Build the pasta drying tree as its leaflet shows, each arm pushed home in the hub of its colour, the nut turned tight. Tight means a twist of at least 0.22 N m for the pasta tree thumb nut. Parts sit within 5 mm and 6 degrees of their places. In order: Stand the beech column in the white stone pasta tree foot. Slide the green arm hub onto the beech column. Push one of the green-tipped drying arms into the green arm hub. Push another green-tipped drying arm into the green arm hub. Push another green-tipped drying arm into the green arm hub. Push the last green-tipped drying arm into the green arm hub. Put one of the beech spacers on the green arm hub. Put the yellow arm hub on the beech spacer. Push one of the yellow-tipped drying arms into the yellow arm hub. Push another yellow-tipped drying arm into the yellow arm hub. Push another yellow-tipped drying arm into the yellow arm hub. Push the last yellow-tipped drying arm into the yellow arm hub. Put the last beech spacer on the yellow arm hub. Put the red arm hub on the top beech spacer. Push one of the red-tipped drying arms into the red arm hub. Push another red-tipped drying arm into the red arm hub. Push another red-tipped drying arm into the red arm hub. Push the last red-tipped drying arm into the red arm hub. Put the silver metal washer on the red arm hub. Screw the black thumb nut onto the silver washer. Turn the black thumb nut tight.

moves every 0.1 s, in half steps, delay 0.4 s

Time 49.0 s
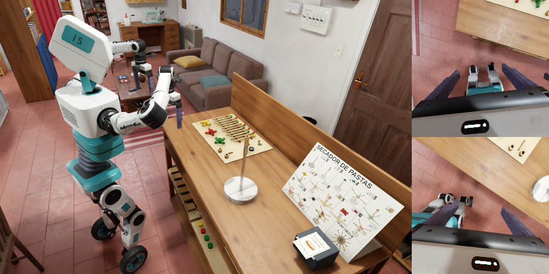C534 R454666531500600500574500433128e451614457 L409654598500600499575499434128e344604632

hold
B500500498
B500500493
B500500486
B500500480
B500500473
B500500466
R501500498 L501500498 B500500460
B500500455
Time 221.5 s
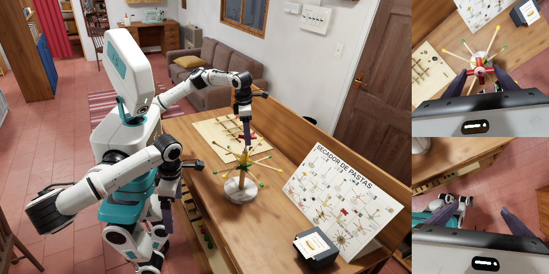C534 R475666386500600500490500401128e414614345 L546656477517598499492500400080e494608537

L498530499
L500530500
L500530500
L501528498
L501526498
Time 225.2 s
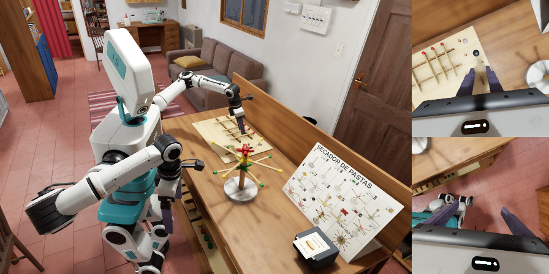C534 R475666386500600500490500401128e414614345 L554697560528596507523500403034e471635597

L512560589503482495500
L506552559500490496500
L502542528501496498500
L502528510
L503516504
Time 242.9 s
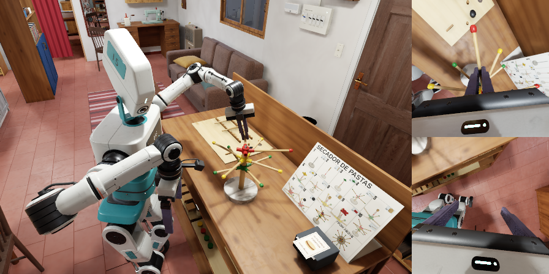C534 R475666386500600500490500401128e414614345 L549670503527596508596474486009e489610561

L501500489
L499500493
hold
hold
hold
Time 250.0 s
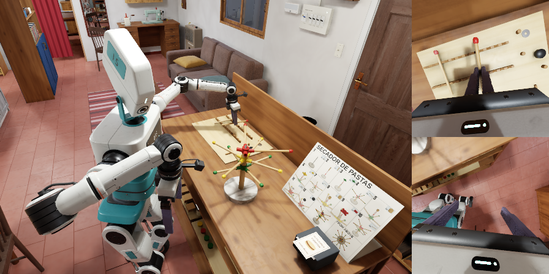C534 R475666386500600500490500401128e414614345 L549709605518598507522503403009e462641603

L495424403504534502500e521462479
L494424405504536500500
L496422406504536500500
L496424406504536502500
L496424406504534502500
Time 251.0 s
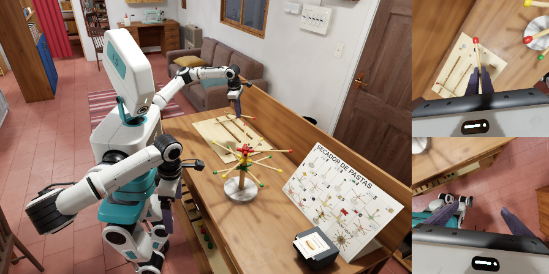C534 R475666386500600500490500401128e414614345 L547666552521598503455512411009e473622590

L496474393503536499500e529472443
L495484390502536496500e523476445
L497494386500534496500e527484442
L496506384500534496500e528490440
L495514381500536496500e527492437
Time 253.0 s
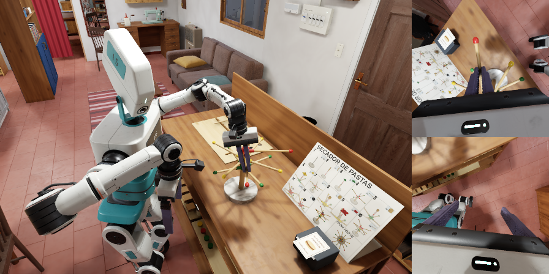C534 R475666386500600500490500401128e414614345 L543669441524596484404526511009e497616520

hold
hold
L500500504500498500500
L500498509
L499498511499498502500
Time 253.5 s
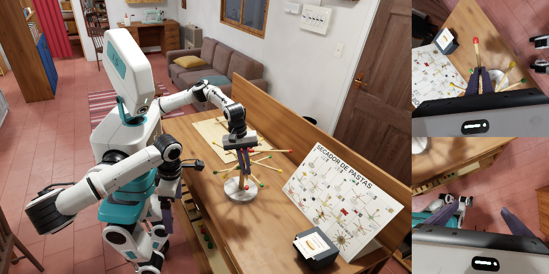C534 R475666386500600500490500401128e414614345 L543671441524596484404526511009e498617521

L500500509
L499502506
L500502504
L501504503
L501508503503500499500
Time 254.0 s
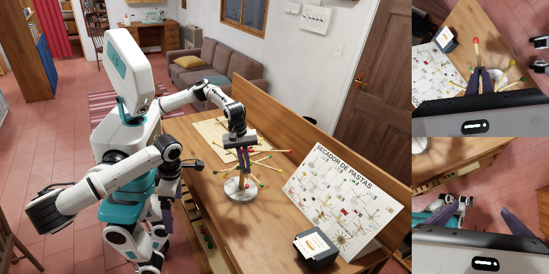C534 R475666386500600500490500401128e414614345 L543671443524596484404526509009e498617523

L501506503500500500500
L499502502496500500500
L499492502486502502500
L500484504479502503500
L501482512478500504500
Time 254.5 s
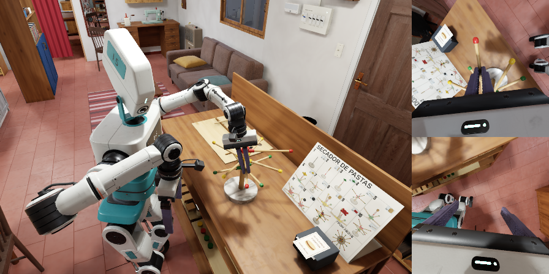C534 R475666386500600500490500401128e414614345 L543672444524596484404526509009e498617523

L501486516480500504500e503502553
L501492516
L501498516
L501500512
L502500510
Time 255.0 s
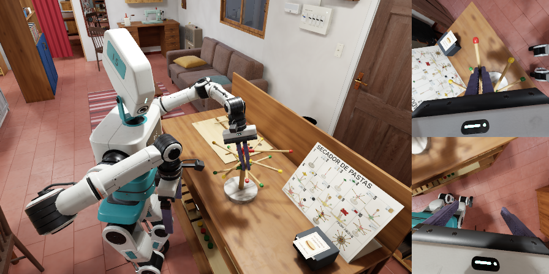C534 R475666386500600500490500401128e414614345 L543669446522592468403525506009e499618536

hold
L502502505
hold
hold
hold
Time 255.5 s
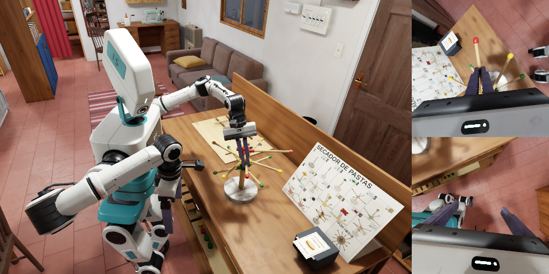C534 R475666386500600500490500401128e414614345 L543668449522592467403525506009e499619540

L502500505500500500517
hold
hold
L501502503
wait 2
L498486504
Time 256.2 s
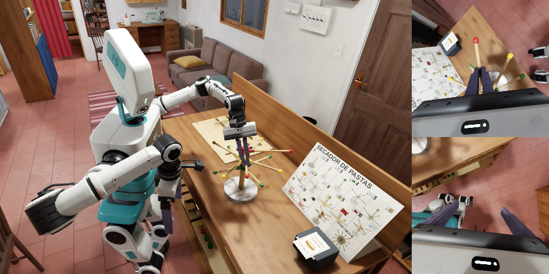C534 R475666386500600500490500401128e414614345 L543668450522592467403525506024e499619540

L493460514
L492450538500490500500
L495458573501472503500
L499468600502460505500e471472566
L502478617502454505500e467476575
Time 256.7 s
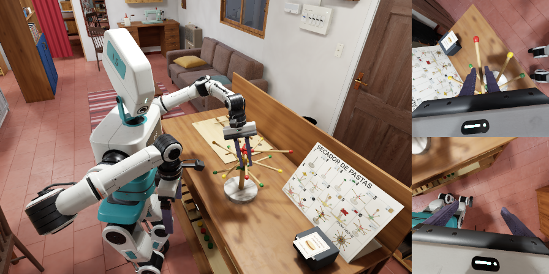C534 R475666386500600500490500401128e414614345 L543666451522592467403525506026e499617541

L501484619502450505500e468484573
L500486616502450505500e467488566
L501490610502450505500e467492557
L501496606504452506500e471498548
L500506607502454505500e470504550
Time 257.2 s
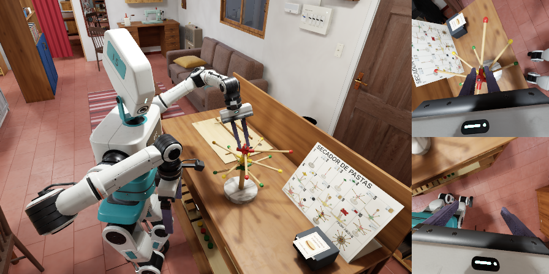C534 R475666386500600500490500401128e414614345 L542656475529593476406523474026e491611559

L498520615502456505500e467514562
L497532622500458504497e465526565
L500544621500460504500e462532566
L500548612500460504500
L498542597498456504500
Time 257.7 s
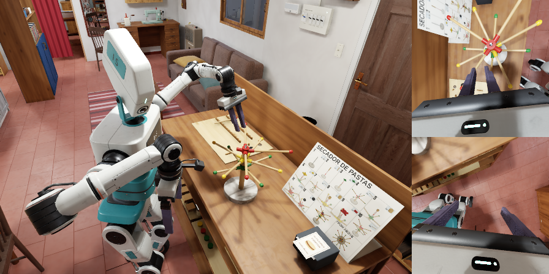C534 R475666386500600500490500401128e414614345 L541657509532594492429519432026e481612576

L496540592498452504500
L497540595496450503500
L497544599496450503500e469530536
L498546606496450503500e465530534
L498546611496450503500e466534532
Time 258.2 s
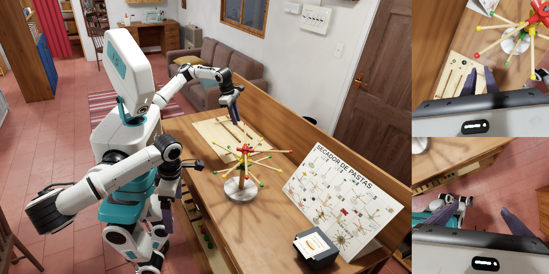C534 R475666386500600500490500401128e414614345 L541667537530595502459515410023e472622591

L495548612496450503500e468536529
L495550612496450503500e470534525
L495548612496452503500
L496548610496458503497
L496550610496468503500
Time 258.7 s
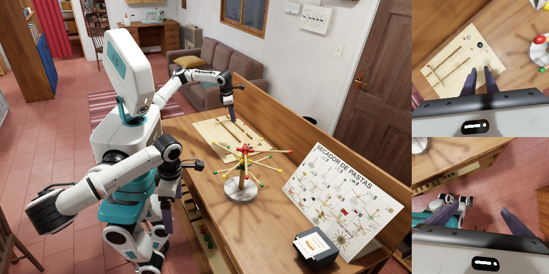C534 R475666386500600500490500401128e414614345 L540680566524596511506510401023e462631601

L499548609497480501500
L499548609497492501500
L499548609497500501500
L499548609496502498500
L500548607496500498500e502504501
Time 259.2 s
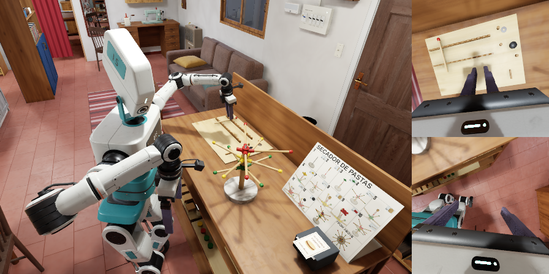C534 R475666386500600500490500401128e414614345 L538694597516598515543507410020e455640606

L500548607496500500500
L502546604496502498500
L503550597498502499500
L503546575498502499500
L504542542
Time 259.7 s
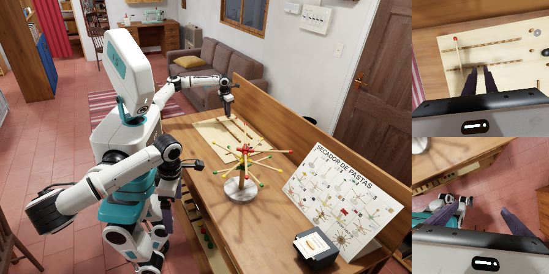C534 R475666386500600500490500401128e414614345 L537708628515598510545502411020e454643607

L504534518
L505522507
L504512502
hold
L500502500
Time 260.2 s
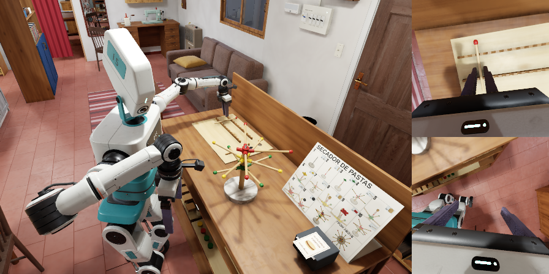C534 R475666386500600500490500401128e414614345 L536721648515599507544500410020e464647603

hold
hold
hold
hold
hold
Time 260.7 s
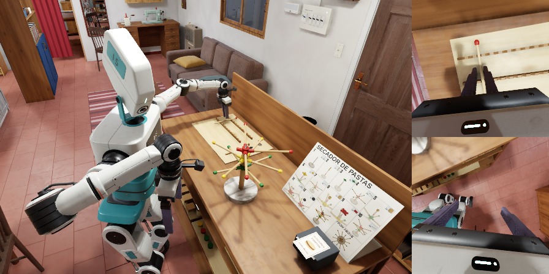C534 R475666386500600500490500401128e414614345 L537723649515599508544500410020e464647603

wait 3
L503518499
L504536497
L503540499
L500536500
L500522500
hold
hold
L500500500498500499480
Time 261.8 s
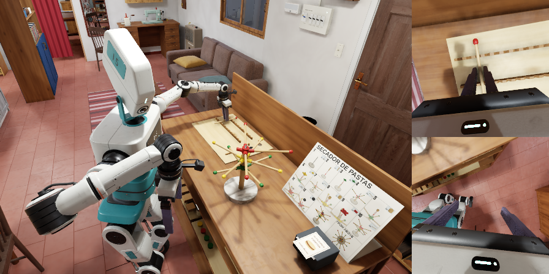C534 R475666386500600500490500401128e414614345 L537731648515599508544500410020e466650602

hold
L500500500
hold
hold
hold
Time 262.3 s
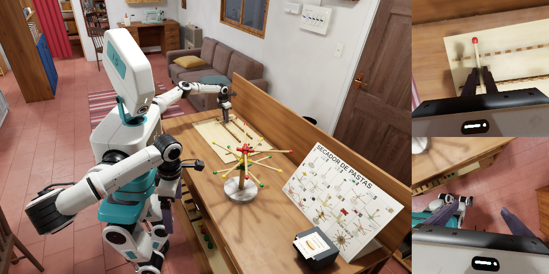C534 R475666386500600500490500401128e414614345 L537732648516599507544499410020e466651602

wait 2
L499472497
Re502500501 L501446489502504501500e479470510
L501438462503524499500
L502440434502546501500
L503440414504558502500
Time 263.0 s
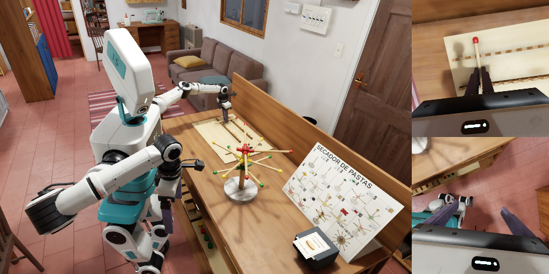C534 R475666386500600500490500401128e414614345 L538728648516598507544500410009e465650602

L502442403504564502500
L502440398504566502500
L503440396504566502500
L504440394504566502500
L504440394504566502500e504482496
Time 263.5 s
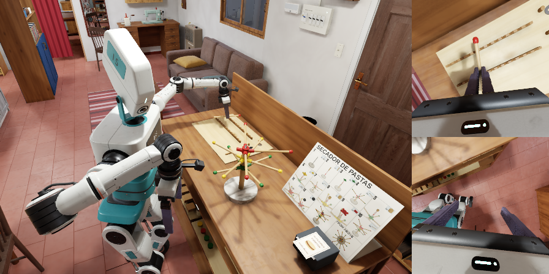C534 R475666386500600500490500401128e414614345 L538713629518598504503504400009e454645607

L503442396503568499500e507478495
L503444401501568498500
L503444401501566498500
L502442398502566496500
L499444399502566496500
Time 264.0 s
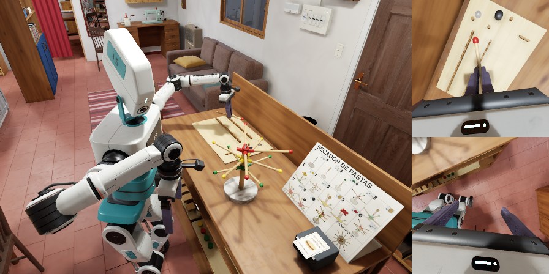C534 R475666386500600500490500401128e414614345 L540696601519598497442509419009e453642607

L496448402502566496500
L493456402504566497500e528468480
L487460402502566496500e529468479
L479462395499564497500e526474479
L472468387497564496500e527476478
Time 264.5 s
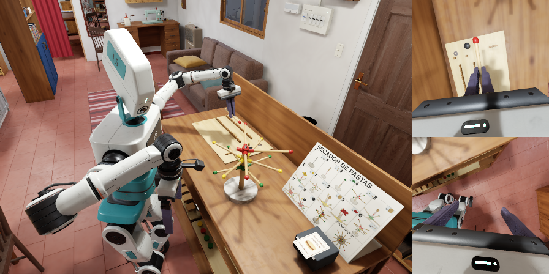C534 R475666386500600500490500401128e414614345 L540680573517598488405513470009e460635603

L465476386497566496500e528478476
L457482389497566496500e528482476
L455484390497566496500e530480472
L453486389497564496500e532476467
L454488392496564498500
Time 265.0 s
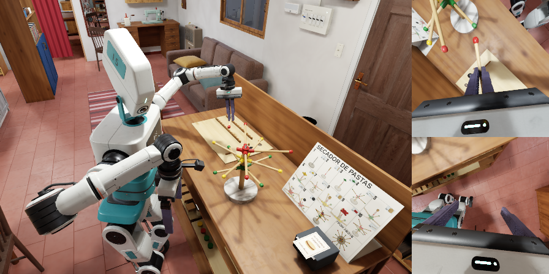C534 R475666386500600500490500401128e414614345 L533671543510597480407517533009e467628597

L454488396495566497500
L455488397494566499500
L455486394494566499500e546480440
L455486394494566499500e544478430
L456488400495562497500e544484426
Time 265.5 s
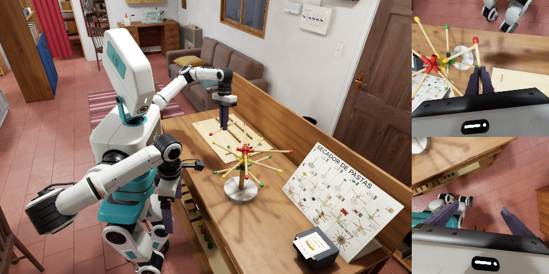C534 R475666386500600500490500401128e414614345 L519666510498597474451521585009e478622587

L467502419496552498500e539496437
L482516442496538500500e528504454
L497524470496518500500
L505524489498504499500
L505518498
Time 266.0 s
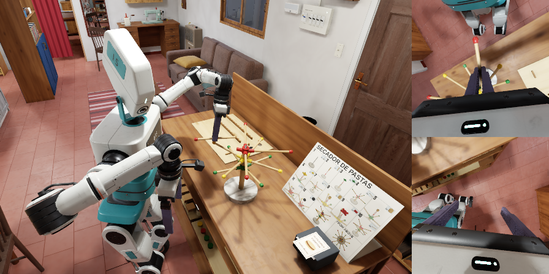C534 R475666386500600500490500401128e414614345 L509664485485596476502524597009e490617568

L503512499
L503506499
hold
L500502500
hold
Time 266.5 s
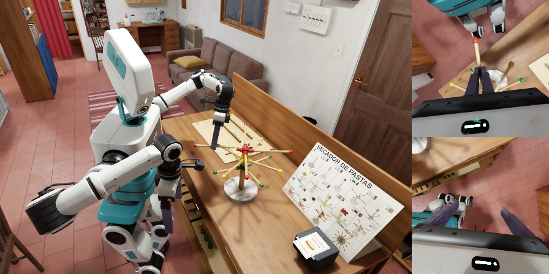C534 R475666386500600500490500401128e414614345 L509670481483596476510526596009e493620565

hold
hold
L504500502499502502500
L507500504499504502500
L510502503
L509502500
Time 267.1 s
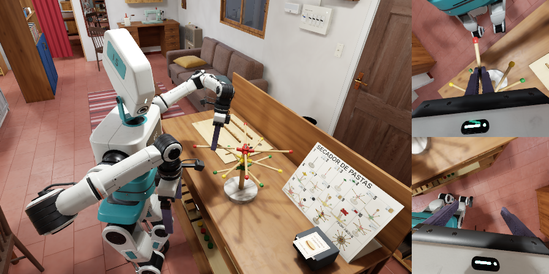C534 R475666386500600500490500401128e414614345 L509670480483596476510526596009e493620565

L505502498
L504502500
L504506500501500498500
L502508501
L502508501
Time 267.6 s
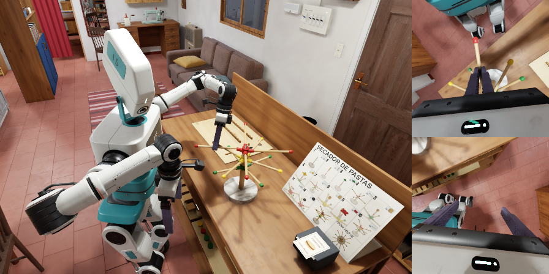C534 R475666386500600500490500401128e414614345 L511670481482595476511526596009e494621564

L503504499500500504500
L503492499500500513500
L505484498503500521500
L512484499504500522500
L515486496503500517500
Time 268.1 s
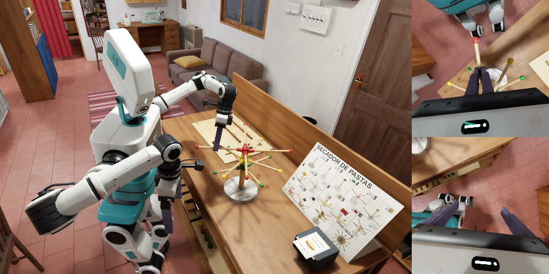C534 R475666386500600500490500401128e414614345 L512672481482595476511526596009e494622564

L517492497502500510500e507496477
L514500498501500503500
L512502499
L510502498
L507500499
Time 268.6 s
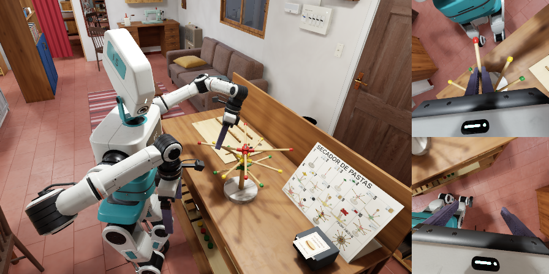C534 R475666386500600500490500401128e414614345 L515668480466591478507526596009e498623556

hold
hold
L503500499
L500500500500500500517
hold
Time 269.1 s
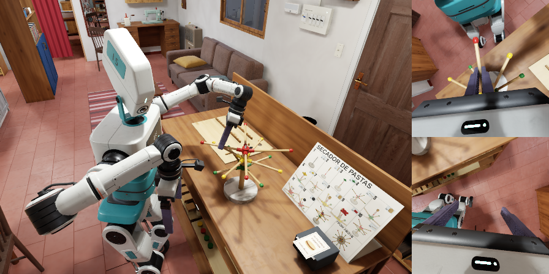C534 R475666386500600500490500401128e414614345 L517668480466592478507526596009e498623555

hold
hold
hold
hold
L500496500
L504480504
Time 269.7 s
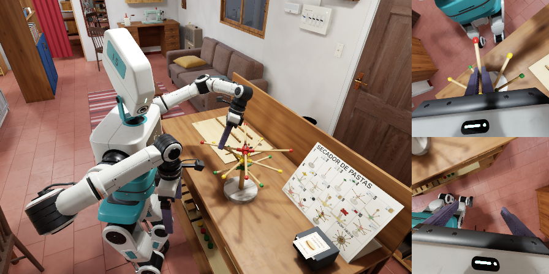C534 R475666386500600500490500401128e414614345 L517668480466592478507526596026e498623555

L508460506
L511442505
L509434504e490468479
L504446502
L502464501
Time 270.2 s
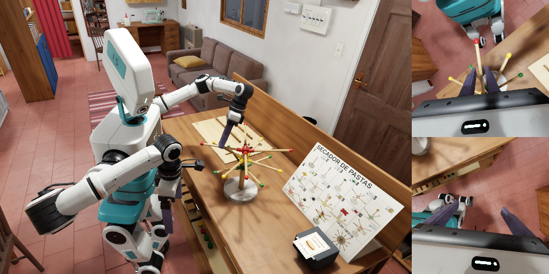C534 R475666386500600500490500401128e414614345 L518664481466592478507526596026e498621554

L500478500
L500486500
L500492500
L500496500
hold
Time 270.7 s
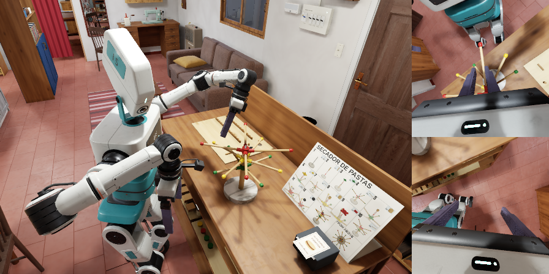C534 R475666386500600500490500401128e414614345 L519651482466592478507526596026e496615550

hold
B500500499
B500500491
B500500477
B500500461
R497500496 L499500497 B500500447
L499500497 B500500439
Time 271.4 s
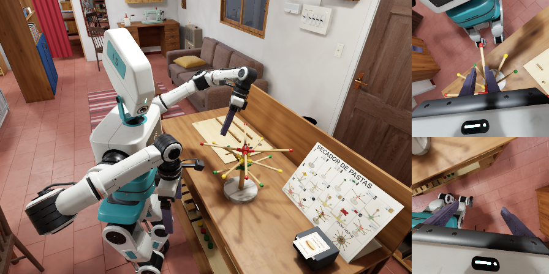C534 R475666386500600500489500401128e413614345 L519650481466592478508526596026e497615548

L499500497 B500500435
B500500435
B500500440
B500500450
B500500463
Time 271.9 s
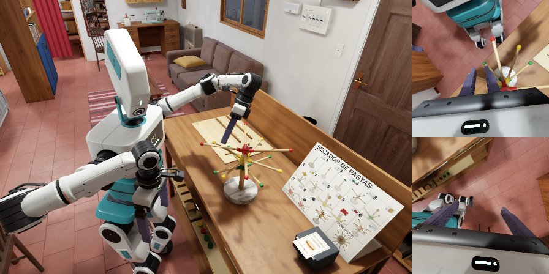C534 R455666374500600500469500405128e386614347 L518650458462592486528526593026e510615529

L501500503498500499500 B500500479
R502500501
R504500502
L502500501
hold
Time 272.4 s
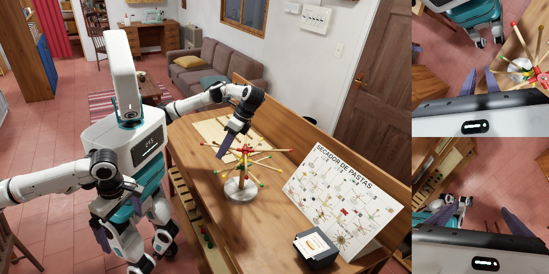C534 R437666368500600500453500412128e365614353 L514650440461592493543525586026e518615511

hold
L520504523501486498500
L545508549502470496503
L565512571504456496500e507506584
L577514583505448494500e500504594
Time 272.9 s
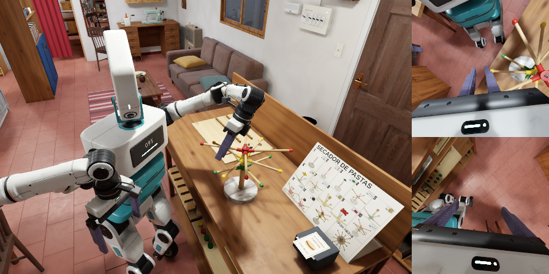C534 R437666368500600500453500412128e365614353 L514650440461592492543526586026e518615512

L581514588505444494500e495510594
L581516588505444494500e491512585
L579516584506444492500e487512574
L574514580506444492500e486510564
L569512573505444494500e486508555
